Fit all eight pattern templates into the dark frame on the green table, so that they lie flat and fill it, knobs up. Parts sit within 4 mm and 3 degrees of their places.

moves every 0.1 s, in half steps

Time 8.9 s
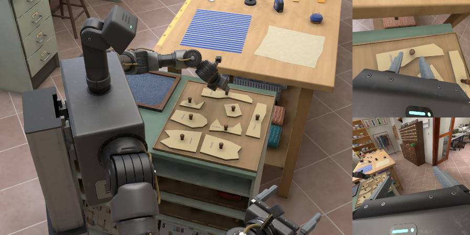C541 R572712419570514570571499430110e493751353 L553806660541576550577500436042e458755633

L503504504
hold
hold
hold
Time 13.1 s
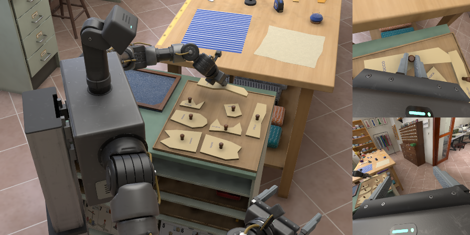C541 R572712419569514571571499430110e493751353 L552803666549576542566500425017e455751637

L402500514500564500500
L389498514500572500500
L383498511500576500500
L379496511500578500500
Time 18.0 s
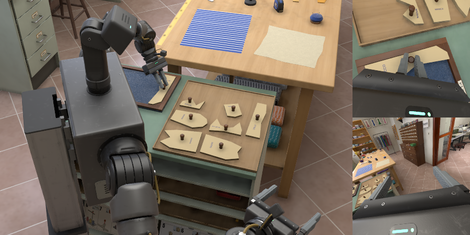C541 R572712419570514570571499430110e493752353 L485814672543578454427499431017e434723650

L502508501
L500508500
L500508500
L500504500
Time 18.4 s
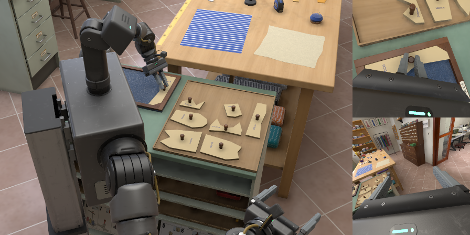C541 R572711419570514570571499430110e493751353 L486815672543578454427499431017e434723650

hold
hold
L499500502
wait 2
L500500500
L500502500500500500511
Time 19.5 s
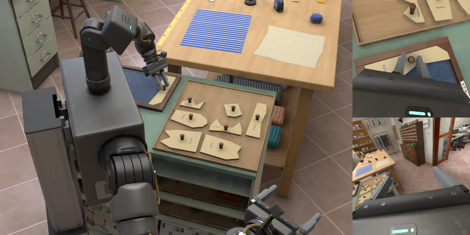C541 R572712419570514570571499430110e493752353 L486815672543578454427499431028e434723650

L501492498
L501486498
L502470496502498501500
L505454494
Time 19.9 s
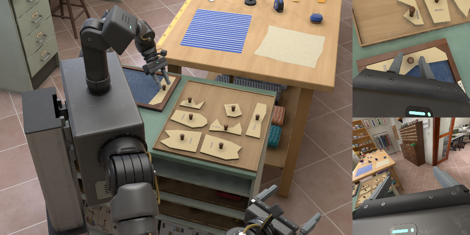C541 R572712419570514570571499430110e493752353 L486812672543578454428499431042e432721651

L517452484500494500500
L535464468500490500500
L553482451500484500500
L568494434500478500500
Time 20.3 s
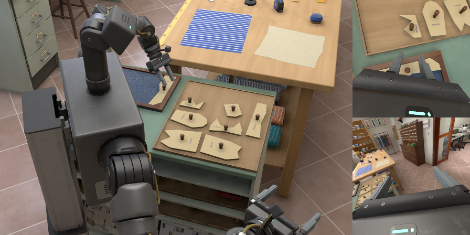C541 R572712419570514570571499430110e493752353 L493805666546578458433499426042e424716651

L577498423500474500500
L579498413500472500500
L575498408501470498500
L572500405501470498500
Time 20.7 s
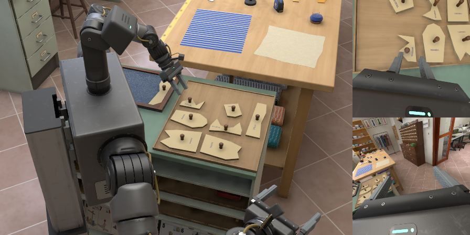C541 R572712419570514570571499430110e493752353 L509804648553579468449500414042e422715651

L569500403501470498500e524510501
L564502398500472500500
L561500396500472500500
L556502394500472500500
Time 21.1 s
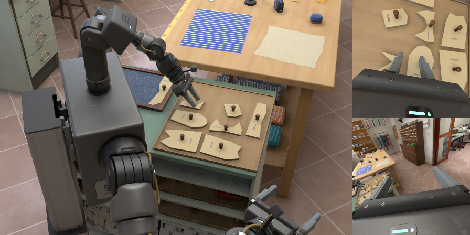C541 R572712419570514570571499430110e493751353 L523805627558579480468500405042e429719651

L551500389500472500500
L549500385500472500500
L545502384502472501500e601544480
L542502382502472501500e618546469
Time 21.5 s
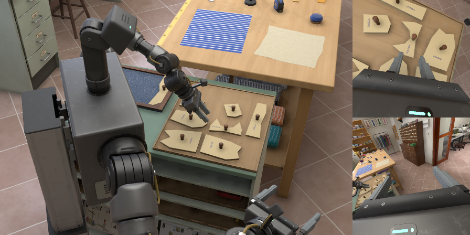C541 R572711419570514570571499430110e493751353 L533805603561579493489500401042e446728648

L536504383500472500500e627546456
L529508389500474500500e636542438
L522512410502480501500
L516514434502484501500
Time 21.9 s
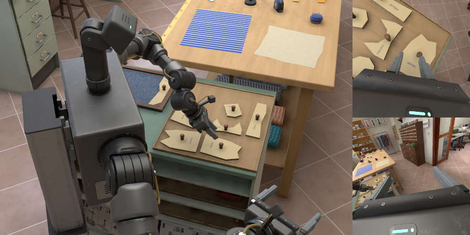C541 R572712419570514570571499430110e493751353 L540806580561579504506500400042e472737637

L509518462
L504518484500496500500
L499514497
hold
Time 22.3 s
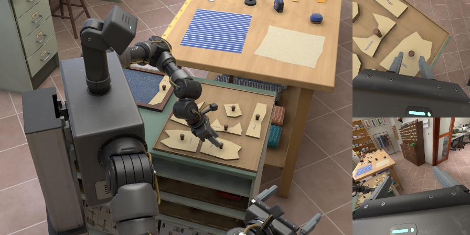C541 R572712419570514570571499430110e493752353 L541810575561579507511500401042e479740632

L500502500
hold
hold
hold
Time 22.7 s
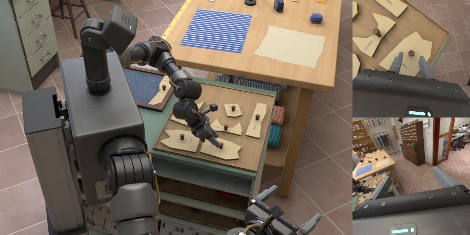C541 R572712419570514570571499430110e493752353 L541810575561579507511500401042e479741632

hold
hold
hold
L497500501
hold
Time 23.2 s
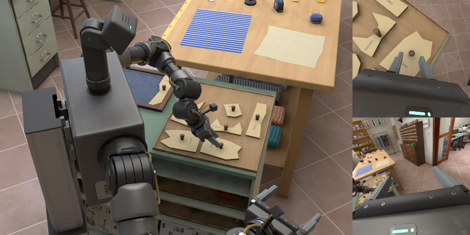C541 R572712419570514570571499430110e493752353 L541810575561579507511500401042e479741632

hold
L500500500
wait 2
L504506500
L512514499
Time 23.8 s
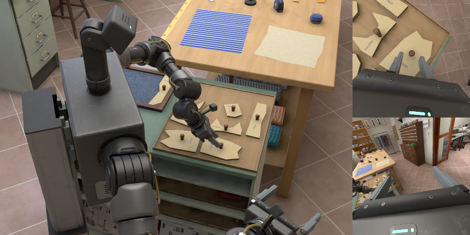C541 R572712419570514570571499430110e493752353 L541810575561579507511500401042e478741632

L518524500
L524530501498502499490
L520524501
L511514501
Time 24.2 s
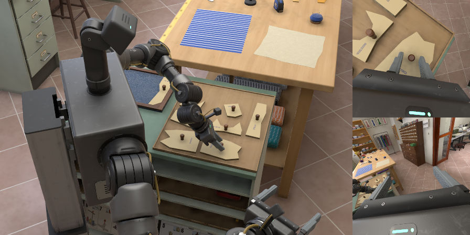C541 R572712419570514570571499430110e493752353 L546816575561579506510500401035e477744631

hold
L500502500
hold
L500500500500500500468
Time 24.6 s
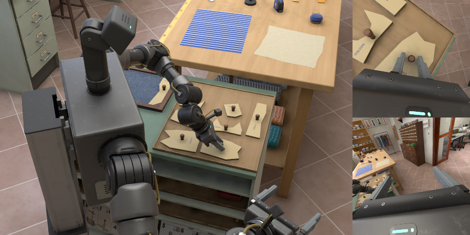C541 R572712419570514570571499430110e493752353 L546817575561579506510500400032e477744631

hold
hold
hold
L500494500
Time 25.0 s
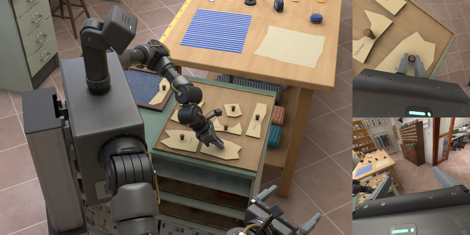C541 R572712419570514570571499430110e493752353 L546817575561579506510500400017e477744631

L500482500
L500466500
L500452500
L500448500
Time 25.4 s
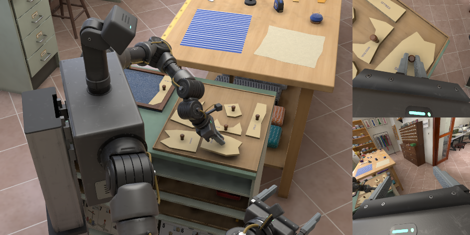C541 R572712419570514570571499430110e493752353 L546809575561579506510499400017e479741632

L500460500
L500474500
L500488500
hold
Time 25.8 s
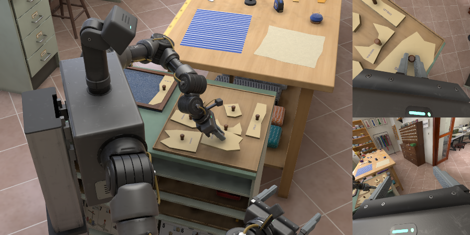C541 R572712419570514570571499430110e493752353 L546804575561579506510500400017e482737632

hold
L497500505500498500500
L494498512500494500500
L484498535500488500500
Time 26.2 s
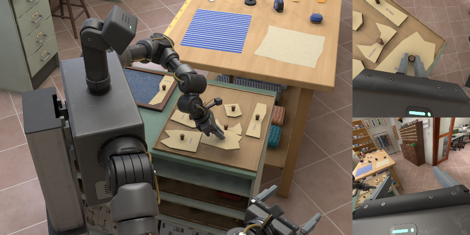C541 R572712419570514570571499430110e493752353 L545804577561579507513500401017e482737632

L474498559500480500500
L460500585500470500500
L447500605500460500500e458476532
L436500618502454501500e455474535
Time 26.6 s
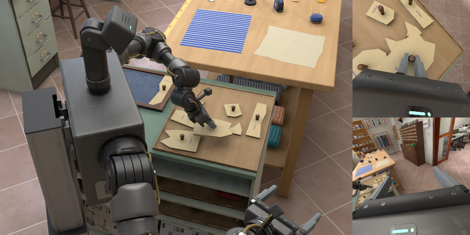C541 R572712419570514570571499430110e493752353 L538804593558579519532499405017e474734638

L431498619502454501500e450474530
L426498619502452501500e456462531
L422498615502452501500e465452529
L417498610502452501500e468442526
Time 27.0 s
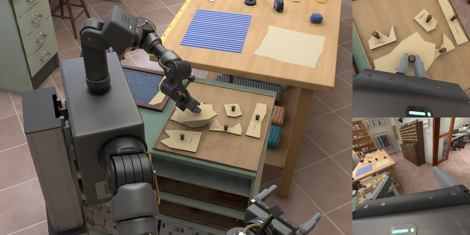C541 R572711419570514570571499430110e493752353 L520803620547579540565500424017e464726644

L413498610500452500500e456444524
L409498606500452500500e450450521
L404500601502452501500e444468520
L400498597502452501500
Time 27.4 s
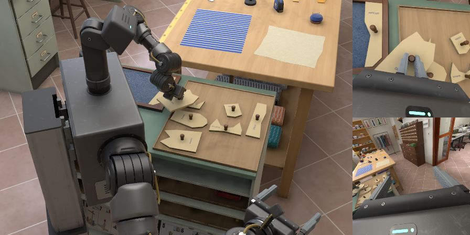C541 R572711419570514570571499430110e493751353 L500803642530579554587500451017e452716649

L395500592500452500500
L393498588500452500500
L391498583500454500500
L394502573502456501500
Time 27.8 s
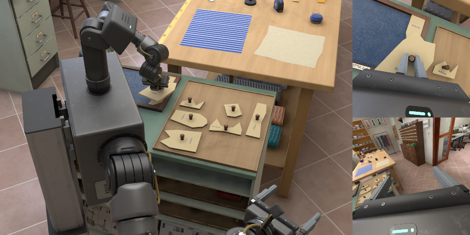C541 R572712419570514570571499430110e493752353 L477803660511579560599499483017e434713652

L400506565502460501500
L423518548500470500500
L446530530500478500500
L469536516500488500500
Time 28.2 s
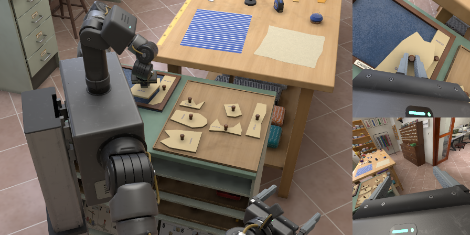C541 R571711419570514570571499430110e493752353 L462808669498579562600500504017e423713651

L487536507
L497524501
L500510500500500500500
hold
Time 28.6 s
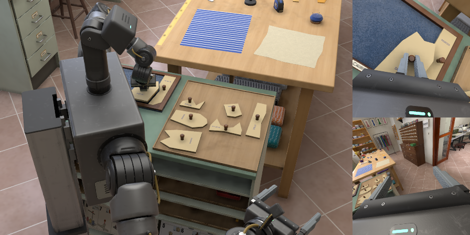C541 R572712419570514570571499430110e493751353 L462812670497579562600500505017e424714651

hold
L501500498
hold
hold
L500502500
